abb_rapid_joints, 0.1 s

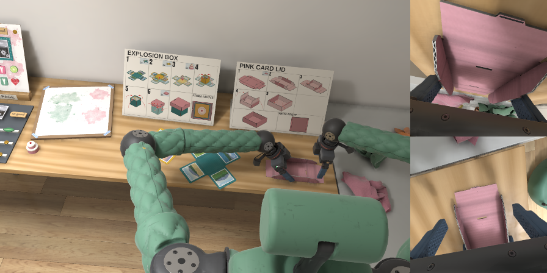R joints 90 52 -107 107 84 -73 -32, 737 -276 67, 0 0 -100, -100 4 0, 110. L joints 75 23 -98 93 95 -38 -31, 742 -172 16, -3 -67 -74, 100 -4 0, 100. Torso joints 693. Base. Camera -249 225 1314, 66 -2 -75, 4 -100 6
T_ROB_R: MoveAbsJ [89.5,52.3,-107.1,107.3,84.1,-73.1,-31.7], vmax, fine, tool0;
T_ROB_R: g_MoveTo 110.0;
T_ROB_L: MoveAbsJ [74.5,23.2,-98.2,93.3,95.2,-38.0,-31.5], vmax, fine, tool0;
T_ROB_L: g_MoveTo 99.8;
Set_torso [692.9];
Set_base [0.0,0.0,0.0];

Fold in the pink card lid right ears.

T_ROB_R: MoveAbsJ [88.7,52.1,-107.2,107.0,83.4,-72.4,-31.6], vmax, fine, tool0;
T_ROB_L: MoveAbsJ [74.5,23.1,-98.3,93.2,95.2,-38.1,-31.4], vmax, fine, tool0;
T_ROB_L: g_MoveTo 96.0;
Set_base [-0.1,-0.1,0.0];
